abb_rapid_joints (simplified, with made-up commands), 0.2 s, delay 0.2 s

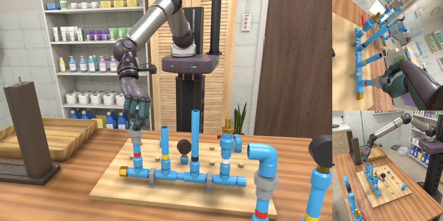R joints -7 64 -16 55 -117 -40 79, 789 75 962, 27 -13 -95, 53 85 3, 14, tips 15 31 124, 24 60 126, 6 59 125, -10 43 56, -22 41 51. Torso joints 754. Base. Camera 1358 402 1243, -87 -35 -35, -36 93 -3
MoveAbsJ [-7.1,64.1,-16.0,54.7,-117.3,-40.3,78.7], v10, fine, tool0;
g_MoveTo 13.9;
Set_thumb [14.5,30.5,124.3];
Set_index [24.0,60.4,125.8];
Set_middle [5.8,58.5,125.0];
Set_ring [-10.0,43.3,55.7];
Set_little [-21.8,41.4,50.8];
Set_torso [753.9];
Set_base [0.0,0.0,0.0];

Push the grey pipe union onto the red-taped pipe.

MoveAbsJ [-7.3,63.5,-16.3,54.9,-117.5,-40.6,79.1], v20, fine, tool0;
g_MoveTo 16.4;
Set_thumb [14.6,28.3,124.5];
Set_index [23.8,62.7,125.9];
Set_middle [5.8,60.8,125.3];
Set_ring [-10.1,43.6,55.6];
Set_little [-21.0,40.6,51.5];
Set_base [-0.2,0.0,0.0];
